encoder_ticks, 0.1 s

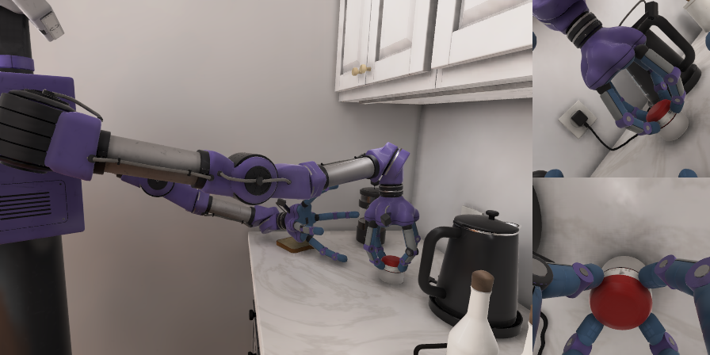R joints 70 10 27 37 -114 -45, 806 -410 977, 6 -9 -99, 29 95 -7, 56, tips 0 -36 178, 35 1 179, 0 39 179, -40 0 178. L joints 56 -19 15 123 -73 -7, 763 -246 1046, 25 -95 20, -97 -26 0, 195, tips 0 110 179, 110 0 179, 0 -110 179, -109 0 179. Camera 30 -904 1350, 57 80 -18, 82 -57 3
2848,2161,2353,2464,748,1538,56,0,-36,178,35,1,179,0,39,179,-40,0,178,2680,1830,2218,3447,1214,1971,195,0,110,179,110,0,179,0,-110,179,-109,0,179

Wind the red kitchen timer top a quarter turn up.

2849,2160,2349,2462,752,1537,42,0,-36,179,34,1,179,0,38,179,-39,0,178,2682,1830,2215,3448,1214,1969,195,0,110,179,110,0,179,0,-110,179,-109,0,179
